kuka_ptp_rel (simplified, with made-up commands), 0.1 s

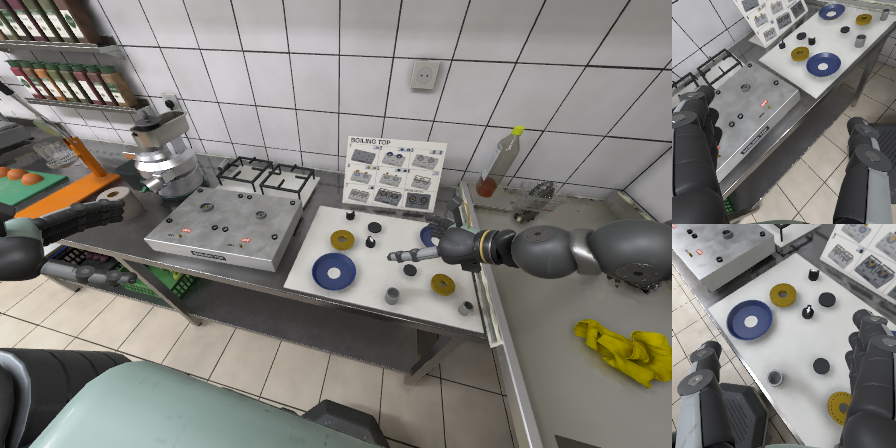R joints 128 53 -137 133 -15 -10 -164, 513 -66 1072, 46 64 -61, 82 -58 1, 126, tips 0 -75 145, 23 74 147, 0 74 147, -23 74 147. L joints 104 143 -75 129 -64 44 134, 280 478 1159, 73 -46 -51, -65 -70 -30, 126, tips 0 76 145, 23 -74 147, 0 -74 147, -23 -74 147. Torso joints 745. Base. Head 16 45. Camera 130 23 1474, 68 19 -71, 27 -96 0

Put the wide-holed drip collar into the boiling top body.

R: PTP_REL {A1 0.03, A2 -0.15, A3 0.07, A4 -0.05, A5 -0.07, A6 0.02, A7 0.21}
L: PTP_REL {A1 -0.08, A2 -0.11, A3 0.02, A4 -0.14, A5 -0.02, A6 0.02, A7 -0.01}
